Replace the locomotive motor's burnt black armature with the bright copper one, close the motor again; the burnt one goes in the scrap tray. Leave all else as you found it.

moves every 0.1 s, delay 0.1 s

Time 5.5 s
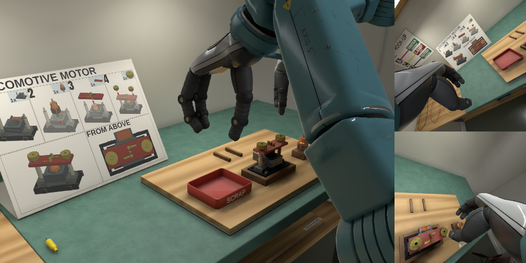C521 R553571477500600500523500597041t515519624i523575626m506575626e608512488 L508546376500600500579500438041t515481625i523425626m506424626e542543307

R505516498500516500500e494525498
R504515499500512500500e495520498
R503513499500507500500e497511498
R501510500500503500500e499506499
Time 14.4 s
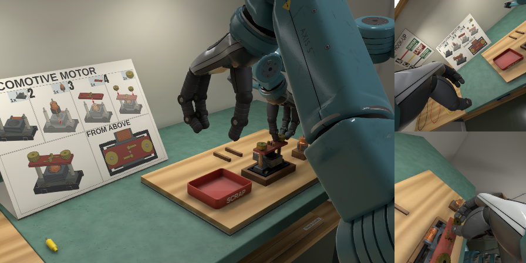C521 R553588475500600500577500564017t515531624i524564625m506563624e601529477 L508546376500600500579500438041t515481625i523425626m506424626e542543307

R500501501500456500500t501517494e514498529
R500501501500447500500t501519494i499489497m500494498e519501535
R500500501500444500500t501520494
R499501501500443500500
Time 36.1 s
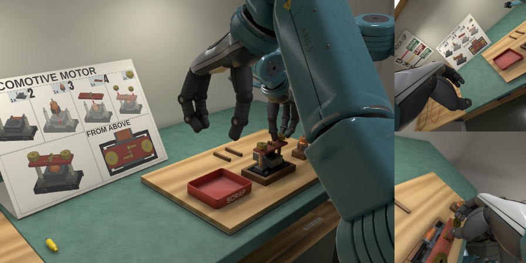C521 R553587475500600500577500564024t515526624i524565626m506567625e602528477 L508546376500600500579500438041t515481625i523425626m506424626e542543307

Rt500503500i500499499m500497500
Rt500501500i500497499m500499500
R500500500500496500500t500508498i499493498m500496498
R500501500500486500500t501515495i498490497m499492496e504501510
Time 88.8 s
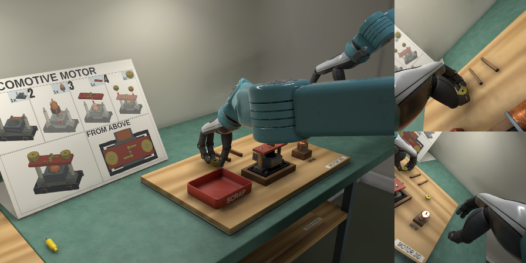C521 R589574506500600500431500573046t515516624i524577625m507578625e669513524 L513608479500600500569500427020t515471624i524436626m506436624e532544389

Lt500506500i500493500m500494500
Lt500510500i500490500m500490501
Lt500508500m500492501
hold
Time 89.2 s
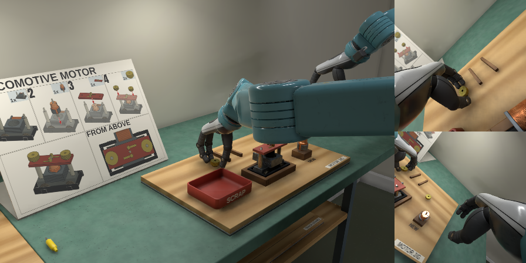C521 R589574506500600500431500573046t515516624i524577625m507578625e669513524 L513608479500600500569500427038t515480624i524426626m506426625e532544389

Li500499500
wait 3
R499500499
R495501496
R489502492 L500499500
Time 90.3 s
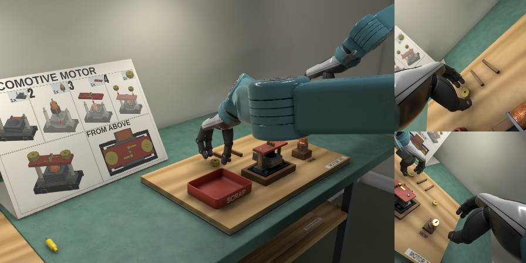C521 R577576496500600500431500573047t515516624i524577625m507578625e652512521 L513602478500600500568500427041t515481624i524425626m506425625e531542387

R463506469e452499482 L496465482500501500500
R462506469e454501479 L495462477500503500500
R462506469 L490464471499508500500
R462506469 L484469467499514500500
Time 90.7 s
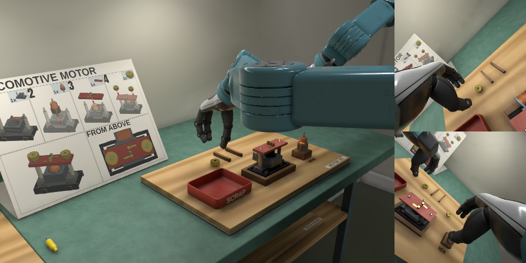C521 R561578482500600500431500573047t515516624i524577625m507578625e631512512 L511587468500600500564500423041t515481624i524425626m506425625e526534376

R465506471 L478476464500521500500e490487458
R470507475 L475480463500526499500
R479508483 L474482464500527499500
R488510490 L476485467500525500500
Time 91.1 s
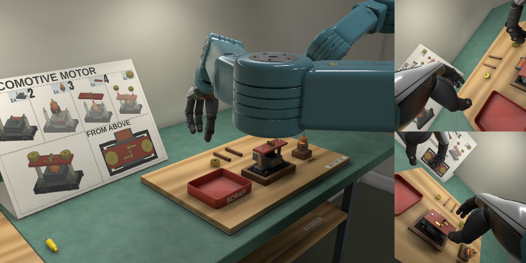C521 R549581472501600500431500573047t515516624i524577625m507578625e620515503 L502578454500600500538500408041t515481624i524425626m506425625e523530362

R494508496 L482489476500519500500
R498505499 L489493485499512500500
R500502500 L495497493499506500500
hold
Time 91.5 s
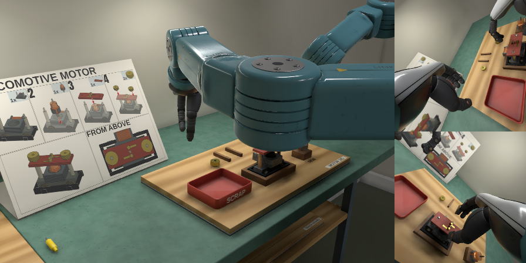C521 R546584470500600500431500573047t515516624i524577625m507578625e617517500 L496574445500600500515500401041t515481624i524425626m506425625e522530354

hold
hold
L500500500
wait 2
R500503499t500501500i500499500m500499500
R500506498
R500510497e497502497
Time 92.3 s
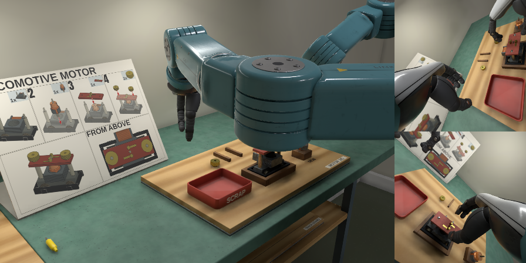C521 R546585470500600500431500573046t515516624i524577625m507577625e616518500 L496574445500600500514500401041t515481624i524425626m506425625e522530354

R500513497
R500513498
R501512499
R500508500
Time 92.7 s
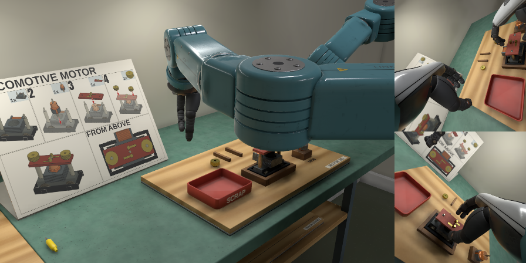C521 R546590469500600500431500573045t515517624i524577625m507577625e615521499 L496574445500600500514500401041t515481624i524425626m506425625e522530354

R500505500t500502500i500497500m500497500
R500504500t500508500i500495500m500495500
R500503501t500510500i500495500m500495500
Rt500504500i500495500m500495500
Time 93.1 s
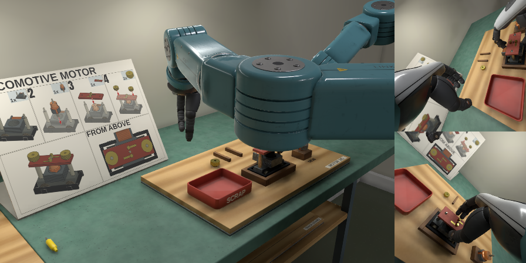C521 R546592469500600500431500573040t515519624i524574625m507574625e615522499 L496574445500600500514500401041t515481624i524425626m506425625e522530354

Ri500495500m500495500
Rt500502500i500499500m500499500
Rt501510498i499498499m499498499
Rt502516497i499496499m499496498
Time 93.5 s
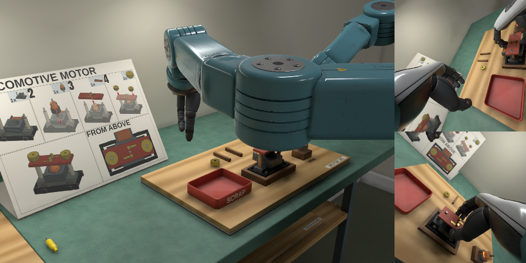C521 R546592469500600500431500573032t515522624i524569626m507569626e615522499 L496574445500600500514500401041t515481624i524425626m506425625e522530354

Rt501515496i499494498m500494497
Rt501515496i499492498m500492497
Rm500492498
hold
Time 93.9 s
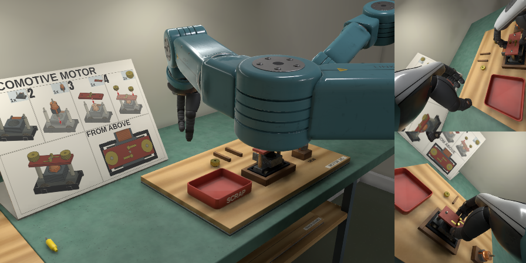C521 R546592469500600500431500573029t515525624i523569625m507569625e615522499 L496574445500600500514500401041t515481624i524425626m506425625e522530354

R499497500
R499495500
R500492500
R501491500
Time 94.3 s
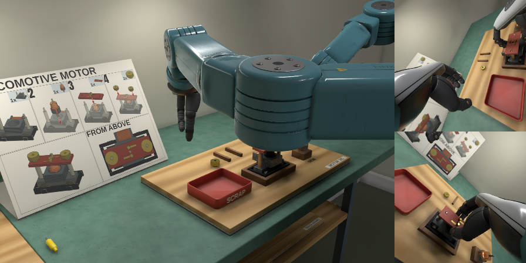C521 R546591469500600500431500573029t515525624i523569625m507569625e615521499 L496574445500600500514500401041t515481624i524425626m506425625e522530354

R500491500
R500493500
hold
R500499500
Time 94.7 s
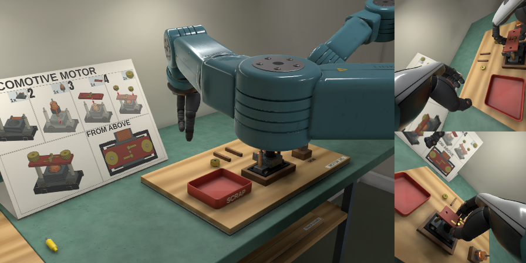C521 R546587469500600500431500573029t515525624i523569625m507569625e616519499 L496574445500600500514500401041t515481624i524425626m506425625e522530354

hold
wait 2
R501497501 L505501502500498500500
R503493504500499500500 L513502506500495500500
R509490512500496500500 L524503512500491500500
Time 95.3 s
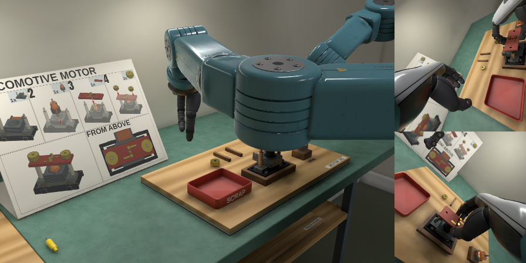C521 R546587469500600500431500573029t515525624i523569625m507569625e616519500 L496574445500600500515500401041t515481624i524425626m506425625e522530354

R516490521500492500500e524488521 L534505517500488500500
R523494531500487500500 L540506520500486500500
R529498538500483500500 L543506521500485500500e501495517
R532501542500481500500 L544507521500485500500e501496522
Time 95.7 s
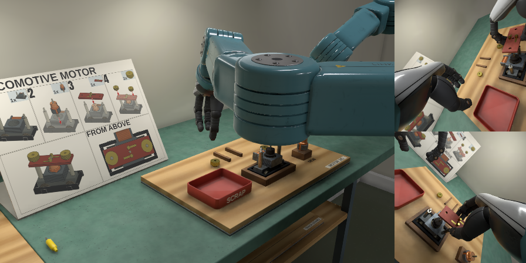C521 R553583478500600500423500564029t515525624i523569625m507569625e626515508 L509576452500600500531500405041t515481624i524425626m506425625e522529357

R533502543499480499500 L545507521500485500500e503499529
R533503544499479499500 L544508521500484499500e505502534
R532501544500479500500 L544506521501484500500e508502538
R533502543500480500500 L541508519500485500500e510504539
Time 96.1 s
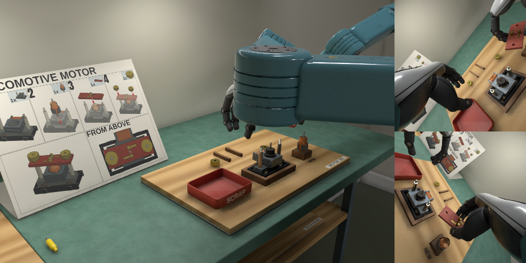C521 R566584497500600500408500538029t515525624i523569625m507569625e652516522 L528579461500600500552500415041t515481624i524425626m506425625e524529369

R532501543500480500500 L535508517500487500500e512504537
R531502542500480500500t500515497i500493499 L525510512500491499500e510505526
R529501539500482500500 L515510507500495500500
R521501529501486500500 L506508503500498500500
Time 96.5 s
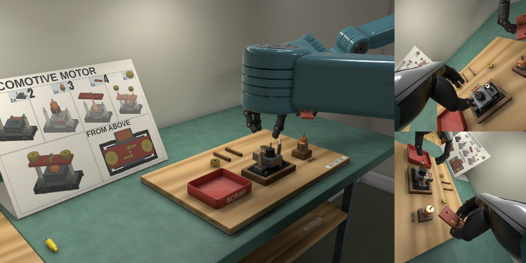C521 R582585517499600499400499506029t515525624i524569625m507569625e678518525 L544583469500600500568500427041t515481624i524425626m506425625e529531385

R513501518501490499500 L502505501
R506500509 L500503500
hold
R501501500500500500500
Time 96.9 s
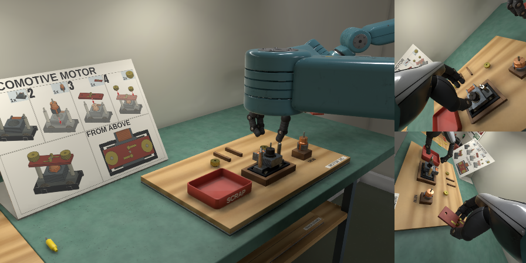C521 R587585524500600500400500494029t514525624i524569625m507569625e681520525 L545585469500600500569500427041t515481624i524425626m506425625e529532385

hold
hold
hold
L501501500t500499500i500501500
L502504500t500494500i500503500m500503500
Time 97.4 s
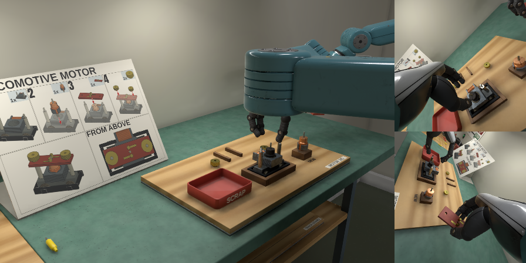C521 R587585524500600500400500495029t514525624i524569625m507569625e681520525 L545585469500600500569500427041t515481624i524425626m506425625e529532385

L503508499t500498500m501502500
L503511499t500497500i500502500m500502500
L503513499t500491499i500506499m500505499
L503512499t500501500i500501500m500501500
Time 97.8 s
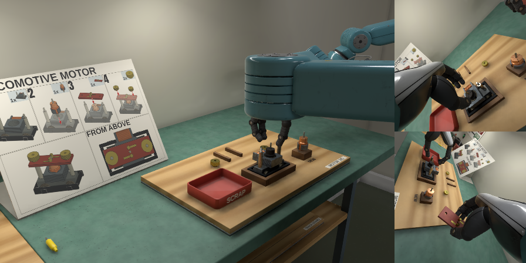C521 R587585524500600500400500495029t514525624i524569625m507569625e681520525 L546589469500600500569500427034t515477624i524428625m506428625e529534386

Rt502515496 L501510499i500499500
L501509500t500505501
L500507500
L500504500t500498500i500503500m500503500
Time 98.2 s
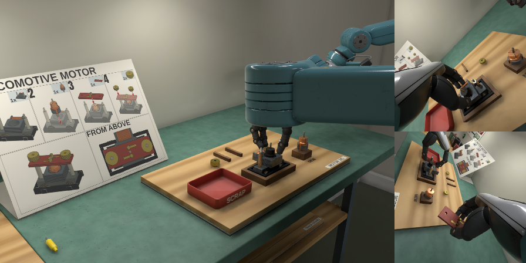C521 R587585524500600500400500495029t515525624i524569625m507569625e681520525 L547593469500600500569500427035t515478624i524428625m506429625e530537386

L499503500t500492500i500509500m500508500
Lt500496500i500503500m500502500
L499501500t500493499i500501499m500502499
Lt500499500i500502500m500502500
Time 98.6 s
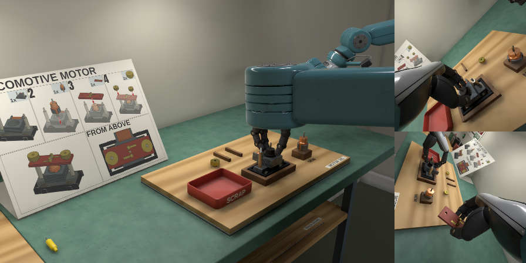C521 R587585524500600500400500494029t515525624i524569625m507569625e681520525 L547594469500600500569500427024t515473624i524433625m506433625e530537386

Lt500496500i500504500m500504500
Lm500504500
Lt500496500i500504500m500504500
Lt500496499i500502500m500502500
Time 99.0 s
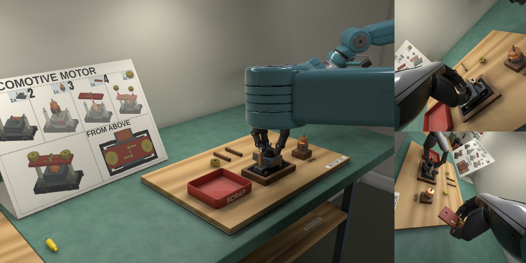C521 R587585524500600500400500495029t515525624i524569625m507569625e681520525 L547594469500600500569500427017t515470624i524437625m506437625e530538386

Lt501489496i499504498m500504498
Lt501484495i499507498m500506497
Lt501486495i499507498
L500498500t501486496i499508498m499507497
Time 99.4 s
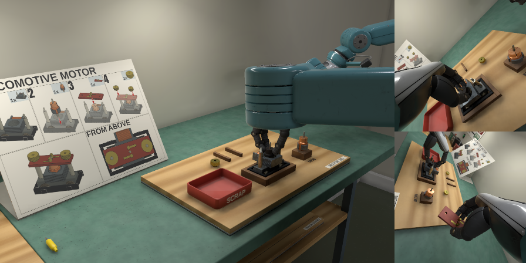C521 R587585524500600500400500495029t515525624i524569625m507569625e681520525 L547595469500600500569500427014t516467624i524438625m507438625e530538386

L501494500m499508497
L500489500i498508497
L500484500
L500479500e499485501
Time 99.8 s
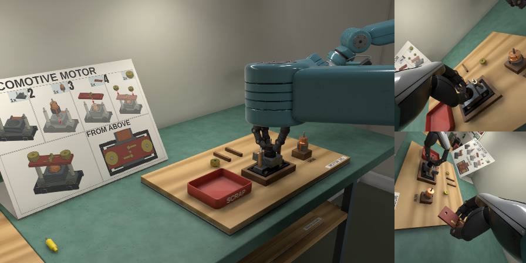C521 R587585524500600500400500495029t515525624i524569625m507569625e681520525 L547590469500600500569500427014t516468624i524438625m506439625e529536386

L500475500
L500472500
L500472500
L500478500
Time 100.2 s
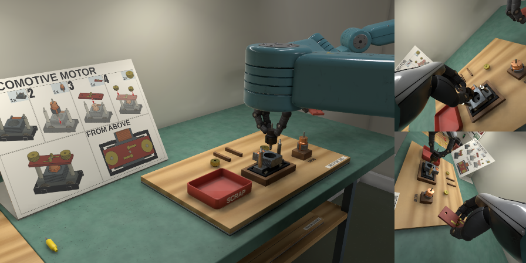C521 R587585524500600500400500494029t515525624i524569625m507569625e681520525 L547580469500600500569500427014t516468624i523438625m506439624e529530385

L500485501
L500493500
hold
hold
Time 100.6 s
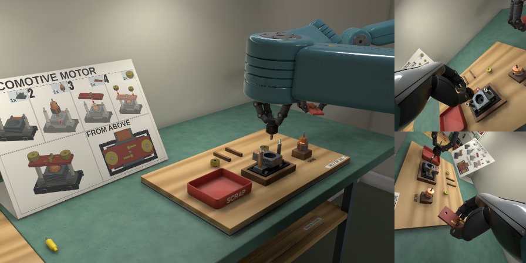C521 R587585524500600500400500495029t515525624i524569625m507569625e681520525 L547575469500600500569500427014t516468624i523438625m506439624e529527386

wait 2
L496500496502497498500
Rt503515496 L490500491505494495500
L481500483510489491500
L473500477514485488500e486512454
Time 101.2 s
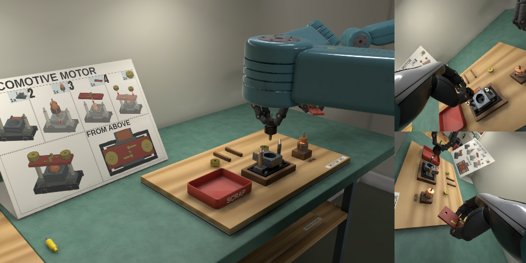C521 R587585524500600500400500494029t516525624i524569625m507569625e681520525 L544575466505600506573500432014t516468624i523438625m506439624e526530378

L469501473517482487500e488514446
L469504471519481487500e493519443
R500499500 L471511472520481489500e498523445
L472518473519482491500e503524449
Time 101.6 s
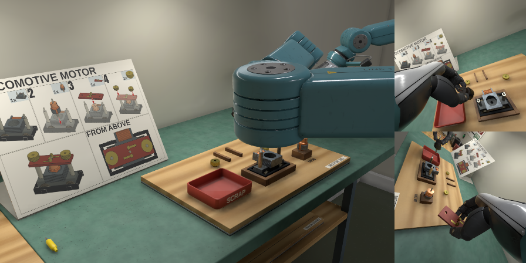C521 R587585524500600500400500494029t516525624i524569625m507569625e681520525 L533576457517594531587500451014t516468624i523438625m506439624e523535360

L473524474518483492500t500485496i499508498m500506498e508524453
Rt500515496i499492498 L475528475519484494500e512524457
L477529477518485495500
L479527479517486496500
